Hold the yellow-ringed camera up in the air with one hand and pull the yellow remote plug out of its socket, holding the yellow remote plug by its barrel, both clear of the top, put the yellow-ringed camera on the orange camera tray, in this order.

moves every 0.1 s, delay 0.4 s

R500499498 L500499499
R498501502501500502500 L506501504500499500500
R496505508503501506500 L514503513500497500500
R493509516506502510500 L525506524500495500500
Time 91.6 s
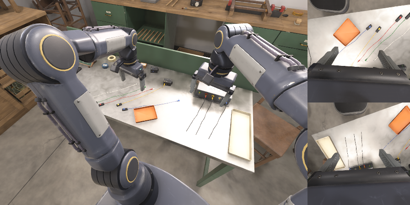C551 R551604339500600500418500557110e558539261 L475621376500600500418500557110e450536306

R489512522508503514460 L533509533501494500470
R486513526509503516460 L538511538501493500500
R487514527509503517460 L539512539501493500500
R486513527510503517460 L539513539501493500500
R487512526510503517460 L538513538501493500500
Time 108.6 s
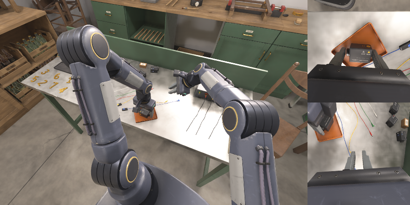C551 R523645387447579531505467594017e557572295 L488669364501600501412500547070e459546328

L501457498
L500462498
L500472499
L500481499
L500491499
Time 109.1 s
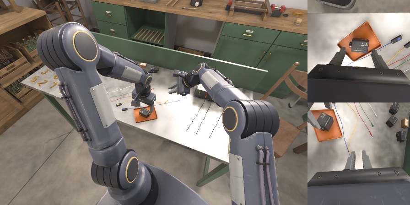C551 R523645387447579531504467594017e557572295 L488653364501600502412500547070e454540317

hold
L501499499
hold
hold
hold
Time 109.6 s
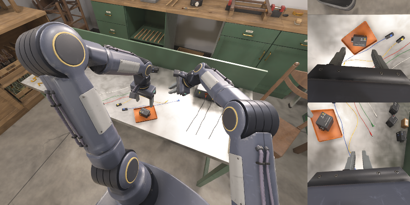C551 R523645387447579531505467594017e557572295 L488644365501600501412500547070e453538312

hold
hold
hold
hold
hold
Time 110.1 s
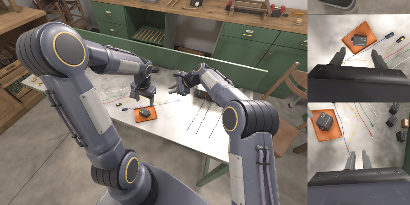C551 R523645387447579531505467594017e557572295 L488644365501600501412500547070e453538312

hold
hold
hold
hold
hold
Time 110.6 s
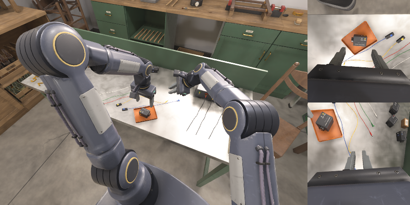C551 R523645387447579531505467594017e557572295 L488644365501600501412500547070e453538312

hold
hold
hold
hold
hold
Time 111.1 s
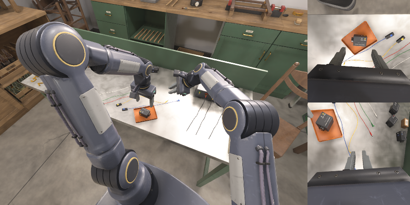C551 R523645387447579531505467594017e557572295 L488644365501600501412500547070e453538312

hold
hold
hold
hold
hold
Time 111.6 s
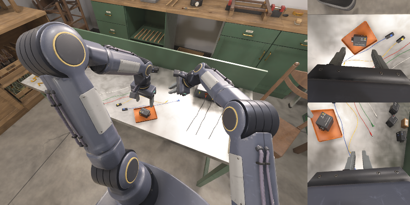C551 R523645387447579531505467594017e557572295 L488644365501600501412500547070e453538312

done
